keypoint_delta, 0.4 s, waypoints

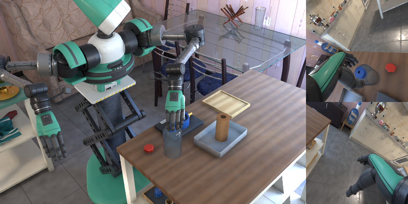R -391 758 837, 1 100 0, 45 0 -89, 96, tips 15 -12 123, 21 106 124, 4 106 125, -13 107 122, -28 104 102. L 33 794 995, 0 100 0, 11 0 99, 60, tips 15 -9 125, 21 -85 126, 4 -84 125, -13 -84 122, -27 -84 109. Base. Camera 968, -3 57 82, 100 5 0

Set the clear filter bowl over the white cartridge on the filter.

R500500500t500500500 L500519501496500470503500528t500484500i500516500m500510500r500513500l500511500 B500500500
